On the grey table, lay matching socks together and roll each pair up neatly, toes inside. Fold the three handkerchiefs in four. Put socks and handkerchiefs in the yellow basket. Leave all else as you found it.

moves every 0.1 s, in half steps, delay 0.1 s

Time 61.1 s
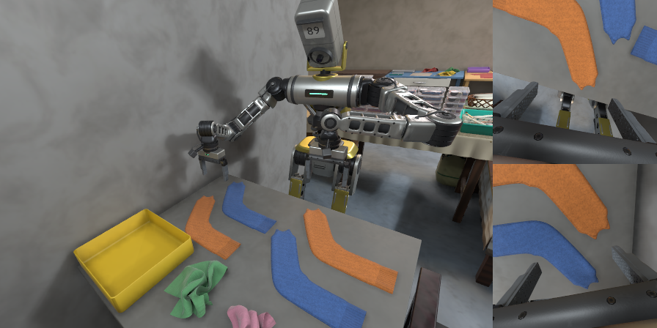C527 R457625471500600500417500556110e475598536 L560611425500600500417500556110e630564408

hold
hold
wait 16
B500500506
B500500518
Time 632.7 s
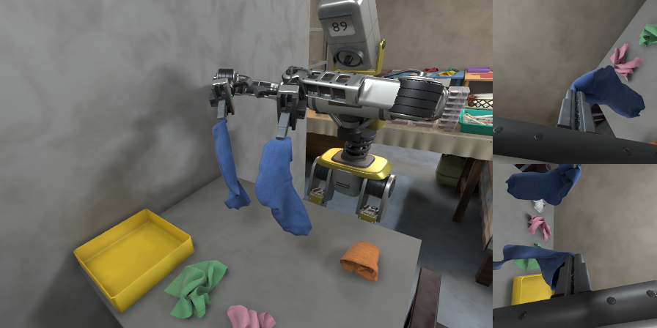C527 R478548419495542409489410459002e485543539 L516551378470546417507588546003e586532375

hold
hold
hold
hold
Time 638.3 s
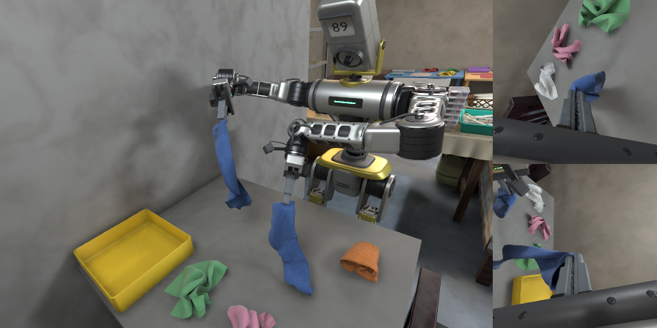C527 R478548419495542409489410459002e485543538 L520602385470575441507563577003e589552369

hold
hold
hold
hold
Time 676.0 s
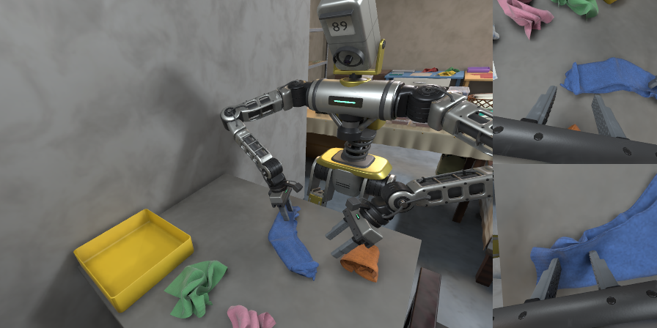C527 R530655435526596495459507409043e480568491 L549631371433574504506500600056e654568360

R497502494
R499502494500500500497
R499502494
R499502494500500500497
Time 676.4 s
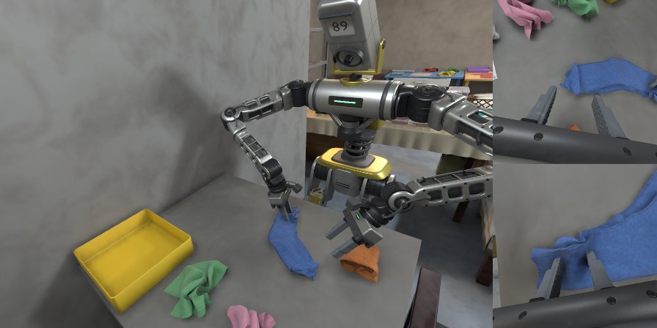C527 R529655434526596495459507409037e480568491 L549631371433574504506500600056e654568360

R497504494
R497504494500500500497
R497502494
R498502496500500500497
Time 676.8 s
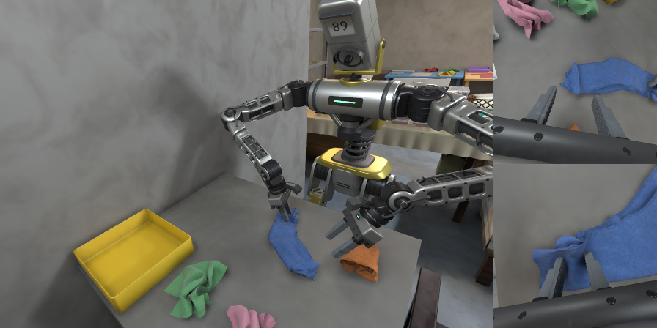C527 R529655433527596495459507409031e481568490 L549631371433574504506500600056e654568360

R496504496
R498504496500500502497
hold
R498504500500500500497
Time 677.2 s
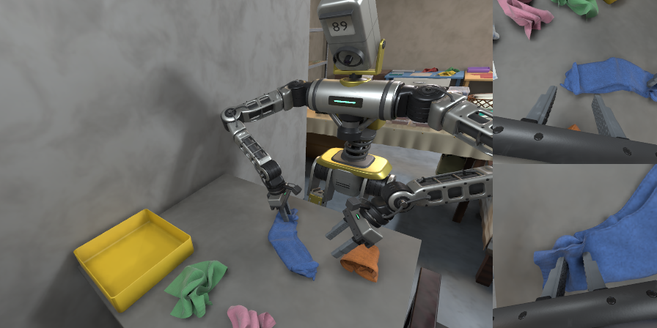C527 R528655432526596495459507409026e481568489 L549631371433574504506500600056e654568360

hold
R500504500500500500497
hold
R500504500500500500497
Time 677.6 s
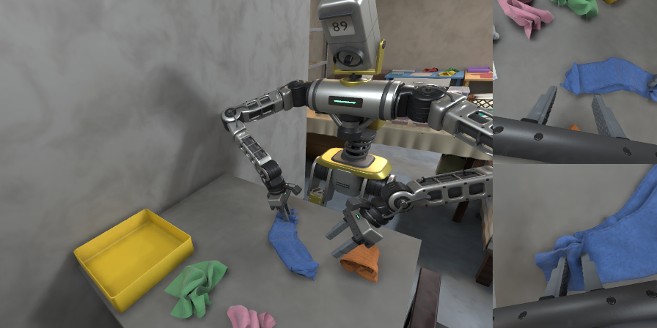C527 R528655432526596495459507409021e481568489 L549631371433574504506500600056e654568360

hold
R498504500500500500497
hold
R500504502500500500497
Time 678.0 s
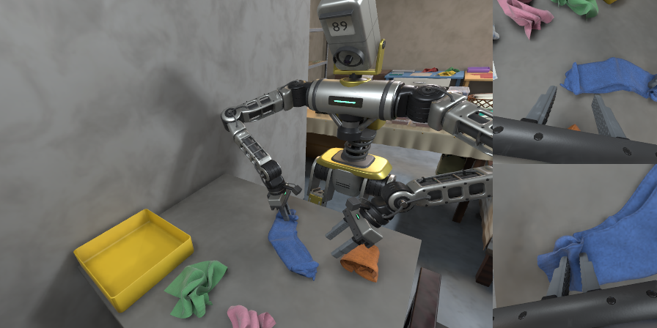C527 R528655432526596496459507409016e481568489 L549631371433574504506500600056e654568360

hold
R500504500500500500497
hold
R498504500500500500497
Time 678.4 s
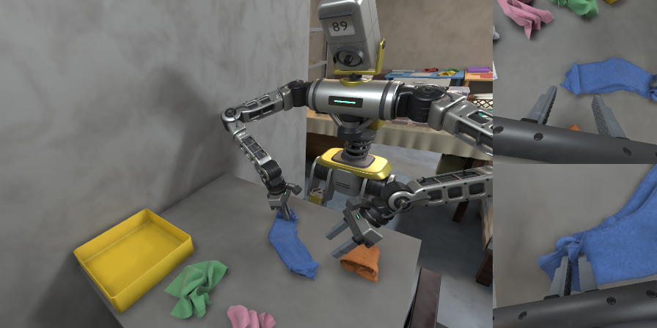C527 R529655432527596496459507409012e481568489 L549631371433574504506500600056e654568360

hold
hold
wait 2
R500502500500500500497
R500504500
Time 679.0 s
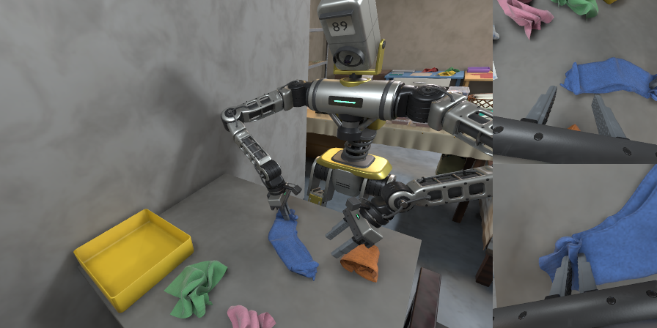C527 R528655432527596496459508409011e481568489 L549631371433574504506500600056e654568360

R498504500498500502500
hold
R500504502500500500497
hold
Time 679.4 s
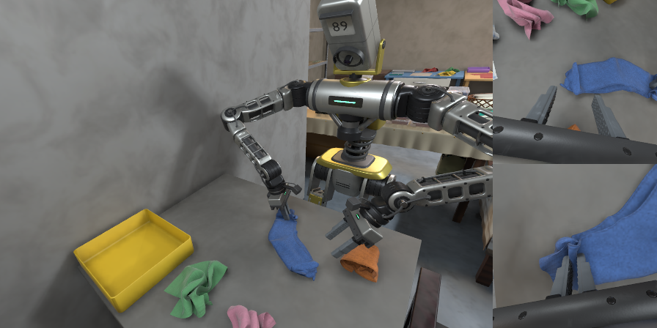C527 R528655432526596495459506409009e481568489 L549631371433574504506500600056e654568360

hold
R498496500498500502500 L502500500500500502520
R496486496493498505500 L504498500500500504500
R493468491485496509500 L506496501501502510500
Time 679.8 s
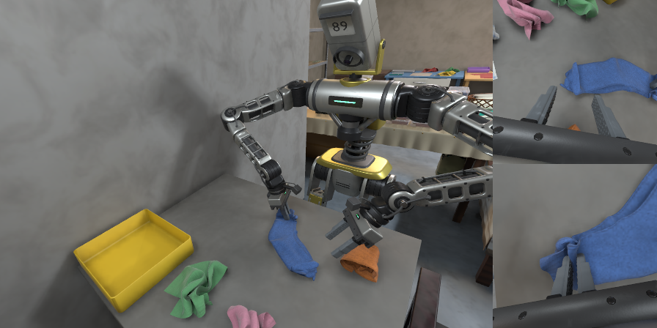C527 R528654432526596495459506409008e481568490 L549631371433574504506500600061e654568360

R487454485479494510500 L506496501501502514500
R486448481479494512500 L508496501500502516500
R484448478479494512500 L504496500502502516500
R482448476479496512500 L502498500505502515500
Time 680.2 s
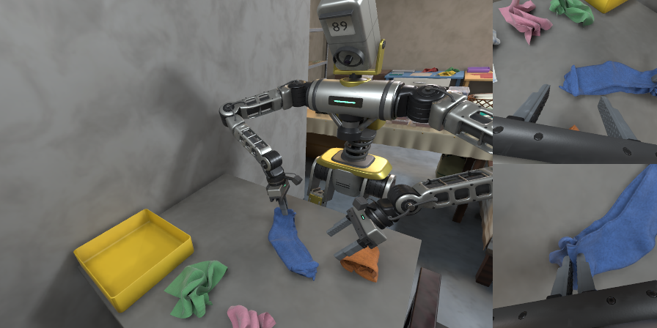C527 R526646429519597483462491408008e479564494 L550630371426567505507500600076e658568361

R480448474477496512500 L500498502505502513500
R477450470477496512500 L500500502505502511500
R475452467479496512500 L500500502507502509500
R475452463479496512500e497476508 L498498502507502511500
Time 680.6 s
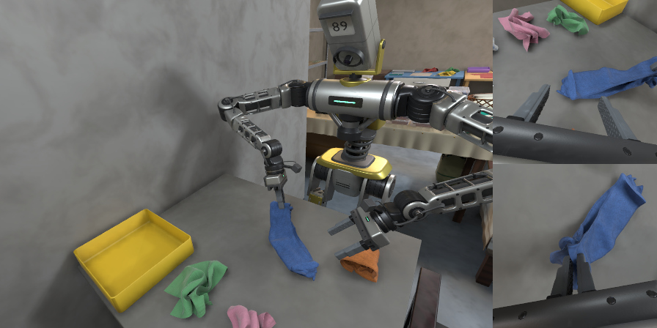C527 R522634423512594467467473410008e478559498 L550629371420560509509497600076e660568362

R476452461479496512500 L496498502507502511500
R477454466479496512500 L498500504507502509500
R477456468479496512500 L496500502505502509500
R477454466479496510500 L496500500499504512500
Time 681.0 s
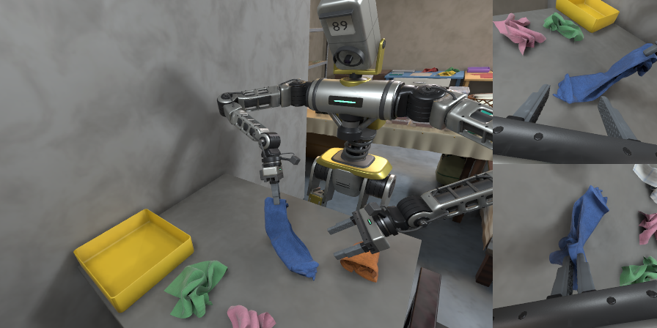C527 R517625416506589455472459414008e477555500 L550629372417554512510493599076e659565361

R477452464479496510500 L494500501493506513500
R476454461479498510500 L494500503489508513500e505524507
R478454462477498508500 L491502505485508513500e511534509
R480452460477498508500 L492504501485506511500e500520504
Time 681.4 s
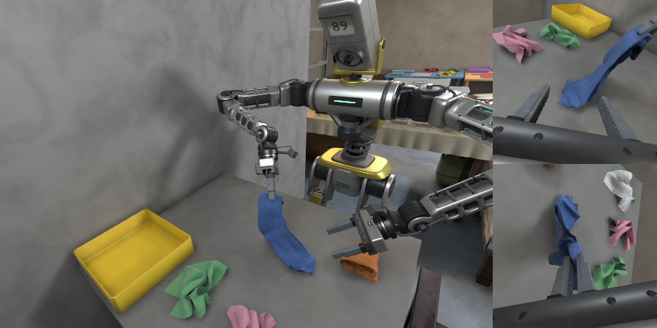C527 R512614408500580441478442421008e477553502 L548629373412546514515498599076e656563360

R478452462477498510500 L485500505485506513500e492516501
R480454462477498510500 L485504507485508513500e557648576
R482452462477498508500 L483504506485508513500e556650580
R484450462479496508500 L489500509484512515500e547630575
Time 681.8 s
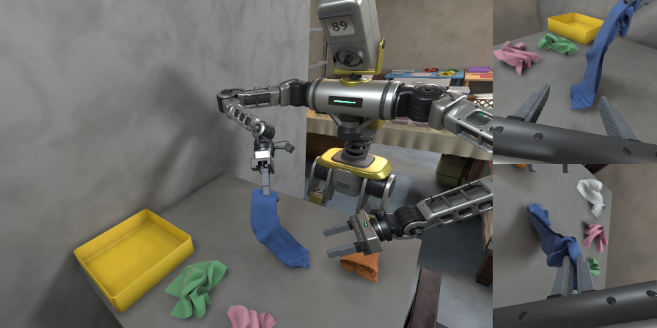C527 R507604400496569428484428432008e477552502 L545630373409541512517510598076e656571361

R483450464479498508500 L489494509484512519500
R485450464477498508500 L479496510486508515500
R485448464477498506500 L465502511491504507500
R485448466479498506500 L455504512494502501500
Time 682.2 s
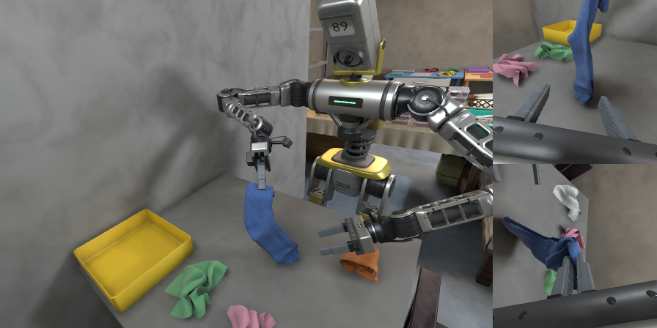C527 R504593392494556418489418444008e477552502 L541631375407535514522520595076e660588371

R489448469479498506500 L454508516496502500500
R492458475483498504500 L463504512
R493472485488498503500 L475504510498500502500
R497486494 L490502503
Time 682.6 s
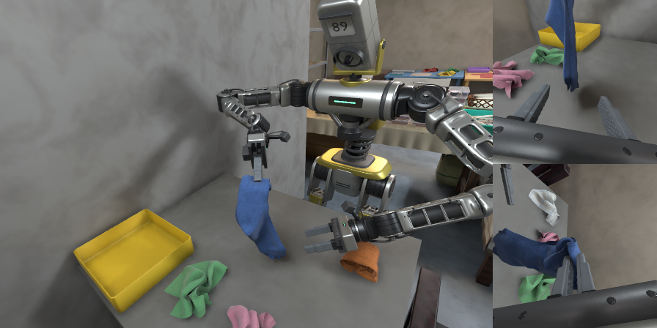C527 R502584386493545411493411455007e477552500 L533632378407534514523523594076e650586366

R498496498
L500500500
hold
hold
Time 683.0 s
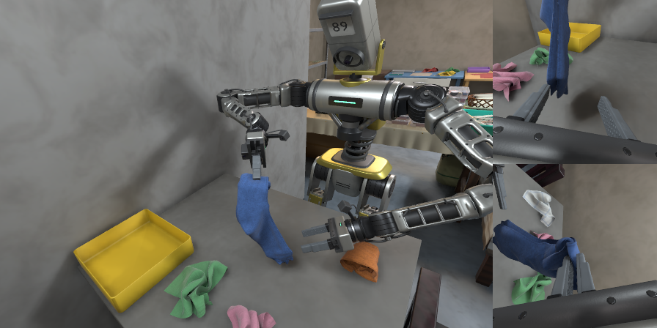C527 R501581384493542409494409458007e477553501 L531632379407534514523525594076e648586365

hold
hold
hold
hold
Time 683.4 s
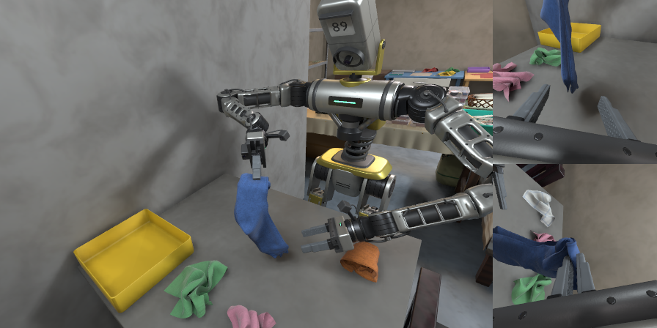C527 R501581384493542409494409458007e477553501 L531632379407534514523524594076e648586365

hold
hold
hold
hold
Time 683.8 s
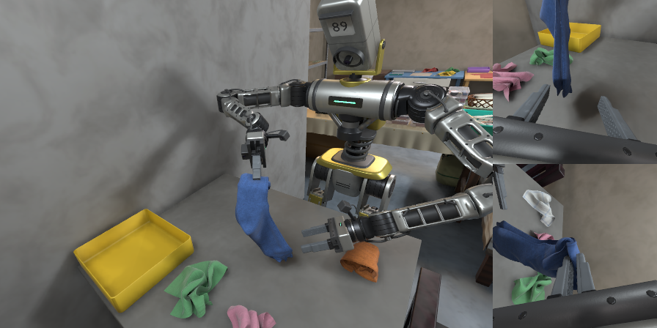C527 R501581384493542409494409458007e477553501 L531632379407534514523524594076e648586365

hold
hold
hold
hold
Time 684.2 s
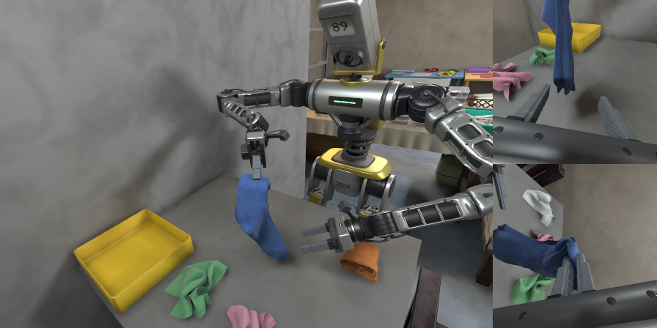C527 R501581384493542409494409458007e477553501 L531632379407534514523524594076e648586365

hold
hold
hold
hold
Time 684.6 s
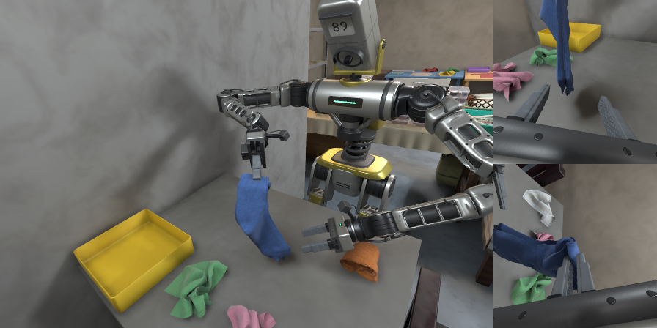C527 R501581384493542409494409458007e477553501 L531632379407534514523524594076e648586365

hold
hold
hold
hold
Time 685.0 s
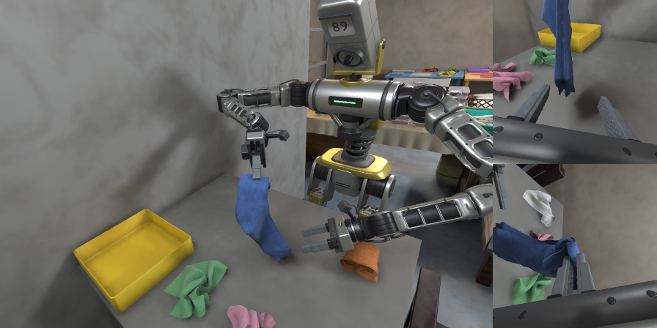C527 R501581384493542409494409458007e477553501 L531632379407534514523524594076e648586365

hold
hold
hold
hold
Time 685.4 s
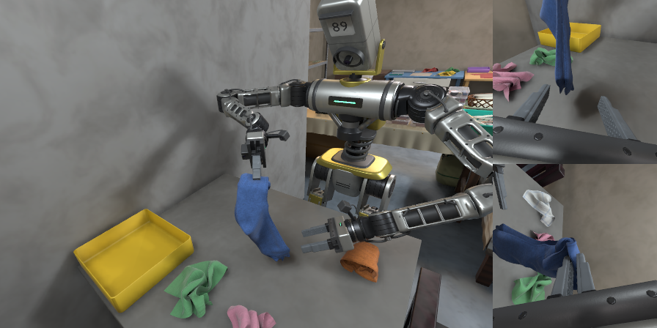C527 R501581384493542409494409458007e477553501 L531632379407534514523524594076e648586365

hold
hold
R502500500 L502500498500502496500
R504500500 L509500493499502494500
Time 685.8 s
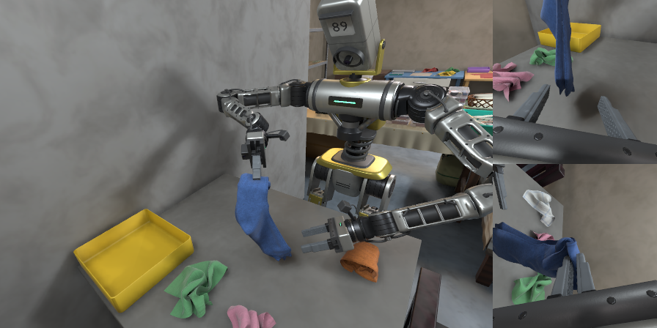C527 R501581384493542409494409458007e477553501 L531632379407534514523524594076e648586365

R506502499 L516500485497502488500
R510504499 L522502482498502484500
R510506499 L524500476498504482500
R510506499 L526504478498504480500
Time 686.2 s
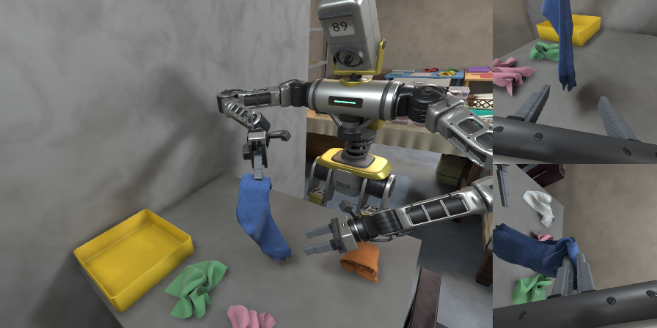C527 R502582384493542409494409458007e477553500 L533632376410542515526524594076e646575360

R508504499 L520502482497502486500
R504502500 L511500487497502492500
R502500500
L500500498500500498500
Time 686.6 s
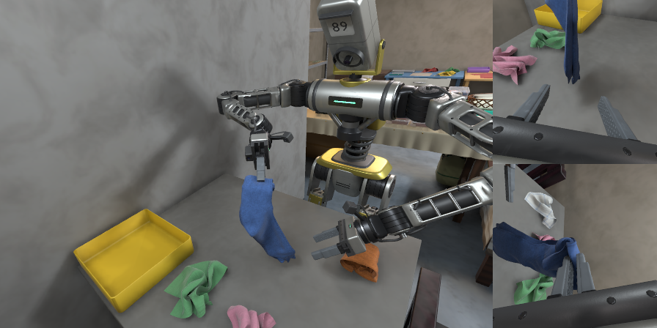C527 R504583384493542409494409458007e477554499 L538632373415551516530522593076e645566358

hold
hold
hold
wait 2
L500500500463524506500
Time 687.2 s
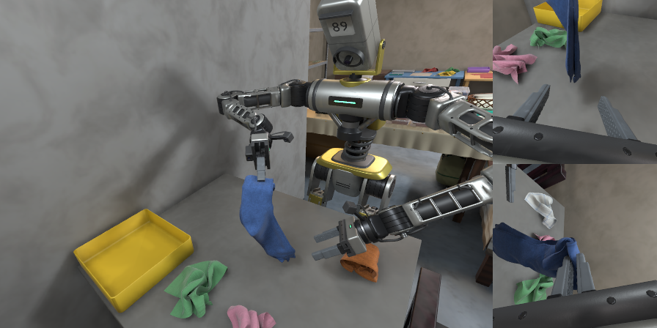C527 R504583384493542409494409458007e477554499 L538632372416552516531522593076e645565357

R502500500 L500500500424546515500
L500500500410556517500e504504502
R502502500 L500498502410556517500e513522507
R502502500500502500500 L502500500410556517500e515526510
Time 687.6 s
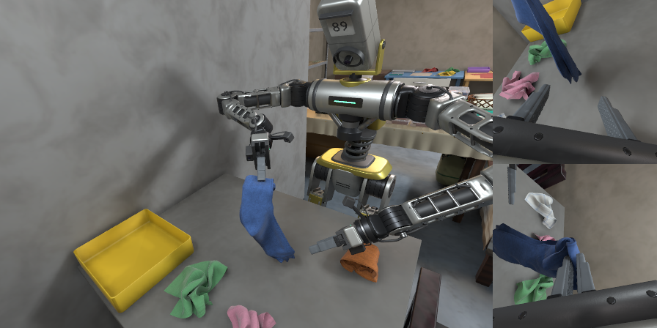C527 R504583384493542409494409458007e477554499 L538632372416552516549560563076e645566357

R504502500 L502502500410556517500
R504500498 L500500500410556517500e504506502
L498500500408556517500
R502500500 L500500500408556517500e504504502
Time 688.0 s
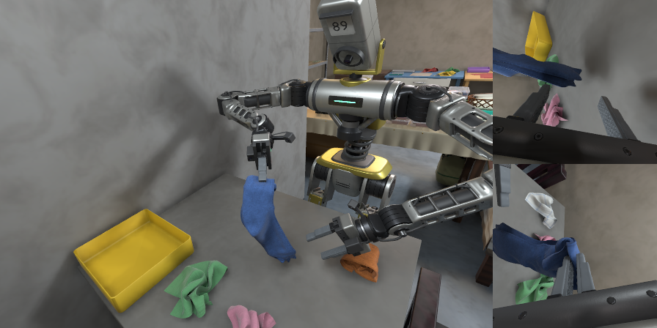C527 R505583384493542410493409458007e477555498 L538632372416552516551585489076e647569359

R504500500 L500498500414554518500e504508504
L500500500437540512500
L500500500459526508500
R500502500 L500500500471520505500e500502500
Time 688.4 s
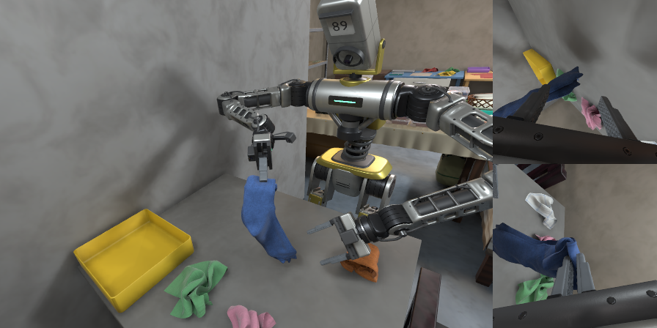C527 R505583384493542410494409458007e477555498 L538632372416552516526564428076e648570359

L500500500475516506500
R502500500 L500500500473516505500
R502500500500502500500 L498500502473516505500e487480493
L500500502465522507500e469452485
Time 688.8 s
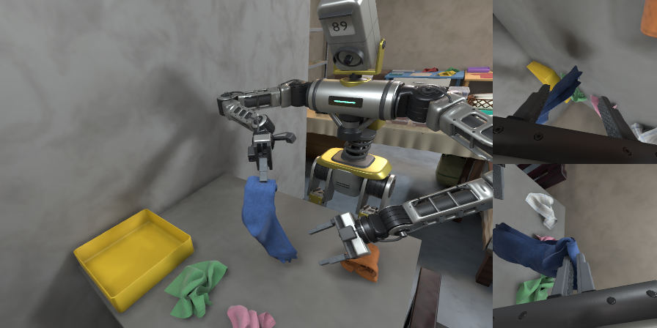C527 R505583384493542410493409458007e477555498 L538632372416552516513548413076e648570359

L500500498443536510500
R502500500 L500500498420550514500
R504500500 L502500500412556517500
R504502498 L502500500410556517500
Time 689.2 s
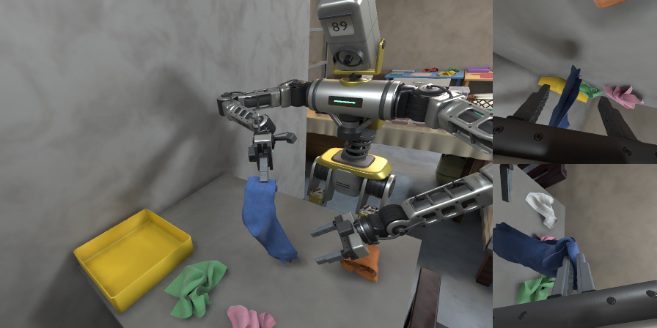C527 R506584384492542410493409458007e477555498 L538632372416552516487509401076e643564357

R504502498 L500500500408556517500
L500502500410556517500
R504500500498502500500 L500500500410556517500
L500500500410556517500
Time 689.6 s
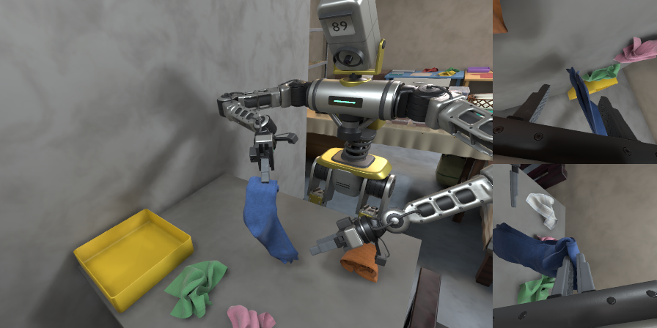C527 R506584384492542410493409458007e477556497 L538632372416552516453445431076e644565357

R504502500 L500500500410556517500
L500500500408558517500
R502502500 L500500500408558517500
R502502500 L500500500410556517500
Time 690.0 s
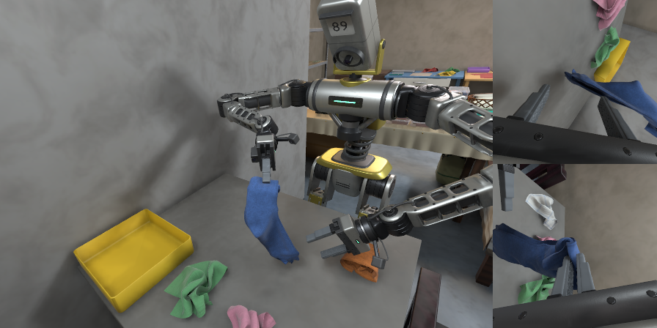C527 R507584384491542410492409459007e478557497 L538632372416552516446416493076e644565357

R504502500 L500500500410556517500
R504500500500502500500 L500500500412554517500
R502500500 L500500500424546515500
L500500502437540512500e498496498
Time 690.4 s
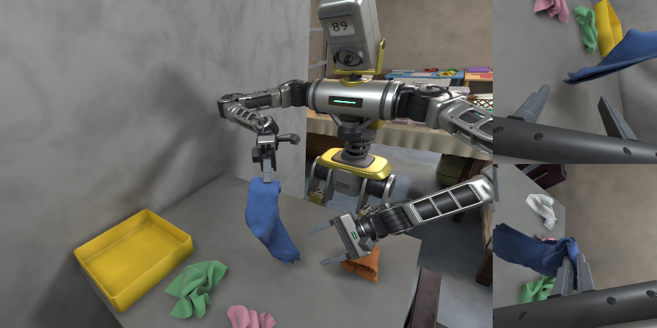C527 R508584384491542410492409459007e478557496 L538632372416552515474436573076e644565357

R502502500 L498498500439540512500e504502502
Re500494500 L500500500426546513500
L500500498424546515500
L500500498451530509500
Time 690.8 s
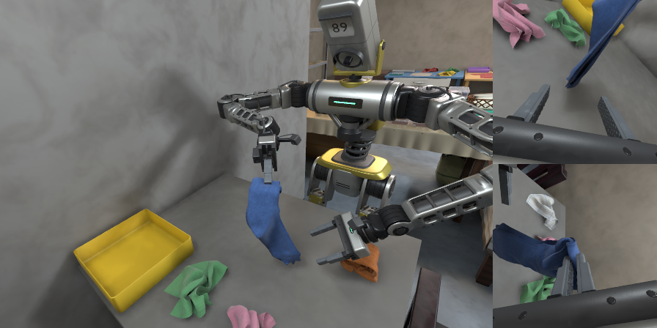C527 R508585384490542410492409459007e478557496 L538632372416552516506480598076e644565357

L502502500
hold
hold
hold
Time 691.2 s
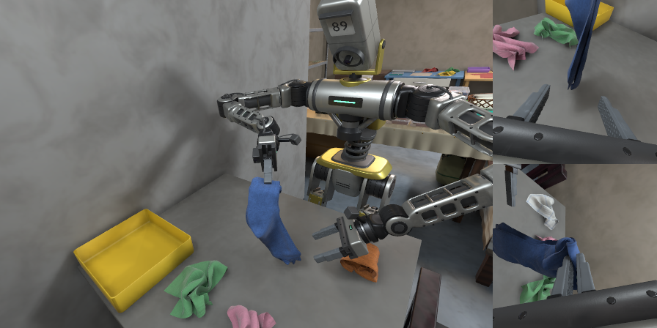C527 R508585384490542410492409459007e478556496 L538632372416552516519502598076e645565357

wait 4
R504498498
R510494497
R519488496
R525484494
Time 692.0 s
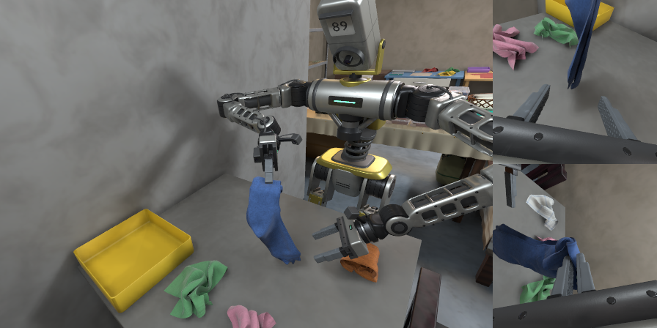C527 R509584384490542410492409459007e478556495 L538632372416552516519501598076e645565357

R529482495
R531482495
R531482495
R529480495
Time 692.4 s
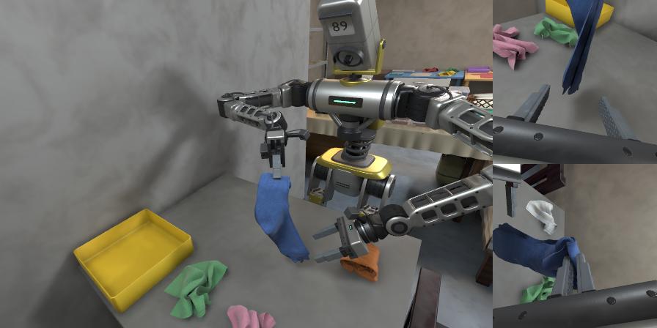C527 R514581383490542410492409459007e478555491 L538632372416552516519501598076e645565357

R529480495
R529482495
R529482493
R529482493
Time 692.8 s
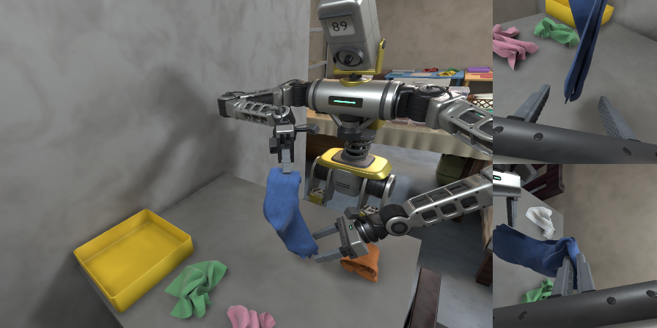C527 R521577381490542410492409459007e480553486 L538632372416552516519501598076e645565357

R520486496
R512492497
R506496499
hold
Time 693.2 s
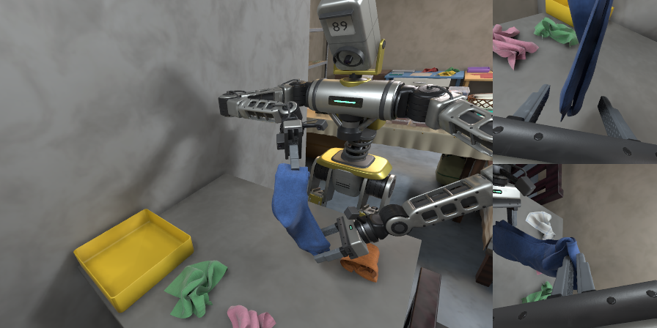C527 R526574380490542410492409459007e481552482 L538632372416552516519501598076e645565357

hold
hold
hold
hold
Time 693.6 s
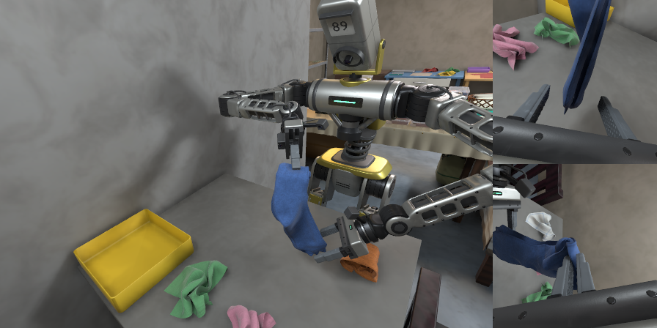C527 R526574380490542410492409459007e481552481 L538632372416552516519501598076e645565357

hold
hold
hold
hold
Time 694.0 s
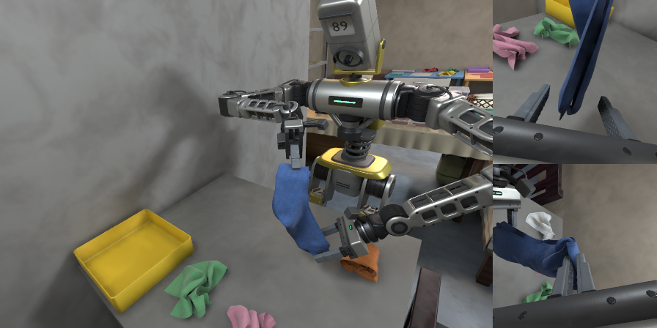C527 R526574380490542410492409459007e481552481 L538632372416552516519501598076e645565357

hold
hold
hold
hold
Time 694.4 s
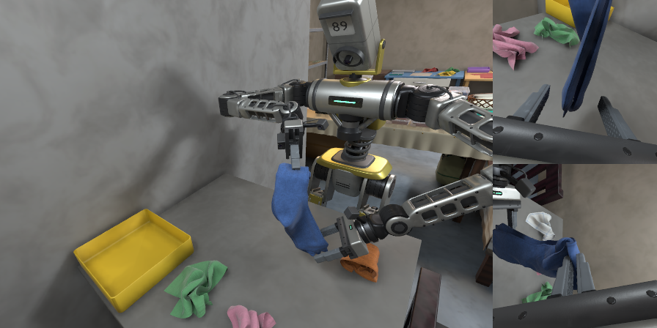C527 R526574380490542410492409459007e481552481 L538632372416552516519501598076e645565357

hold
L500500500500500500496
hold
hold
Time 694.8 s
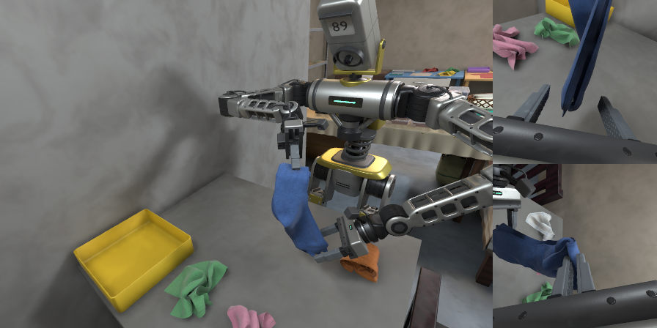C527 R526574380490542410492409459007e481552481 L538632372416552516519501598076e645565357

L500500500500500500496
hold
L500500500500500500496
hold
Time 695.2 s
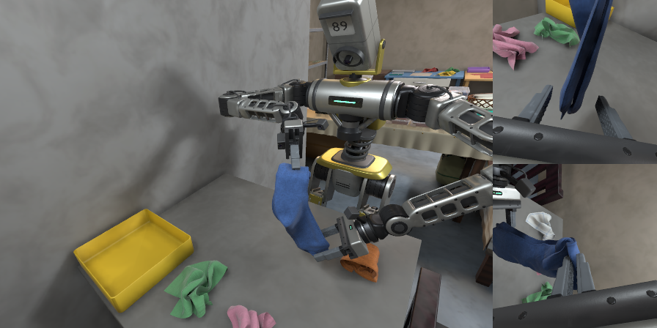C527 R526574380490542410492409459007e481552481 L538632372416552516519501598068e645565357

L500500500500500500496
hold
L500500500500500500496
hold
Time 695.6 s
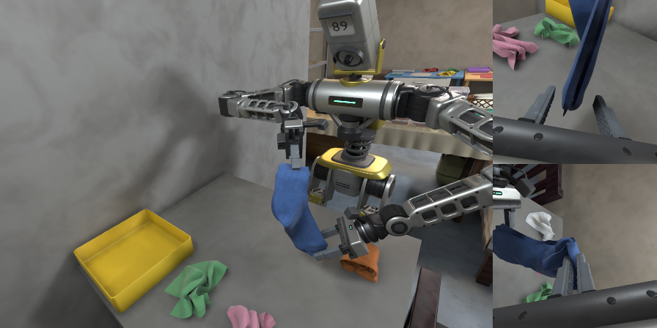C527 R526574380490542410492409459007e481552481 L538632372416552516519501598060e645565357

L500500500500500500496
hold
L500500500500500500496
hold
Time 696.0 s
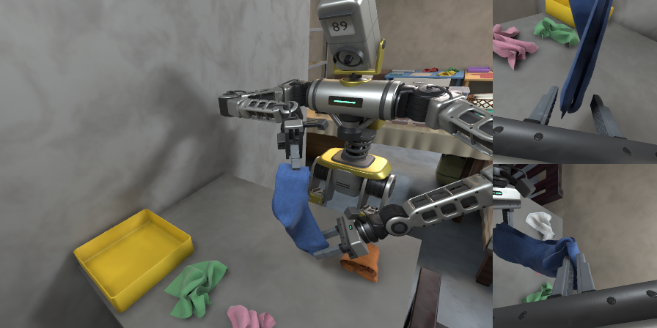C527 R526574380490542410492409459007e481552481 L538632372416552516519501598052e645565357

L500500500500500500496
hold
L500500500500500500496
hold
